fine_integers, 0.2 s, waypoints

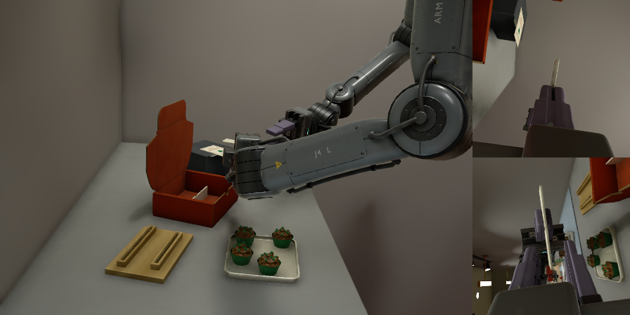R 316 -66 174, 40 91 -11, 7 -15 -99, 30. L 365 23 174, 40 -92 -2, -3 -3 100, 2. Base. Camera 71 1015 475, 28 -91 -30, -95 -31 6
31571,-6570,17359,-16775,2440,-4021,2953,36524,2277,17402,15741,2976,3482,191,0,0,0

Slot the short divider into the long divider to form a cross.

30830,-5669,17517,-15757,3155,-3580,2953,36462,1770,17586,15450,3368,3440,24,7,-16,1
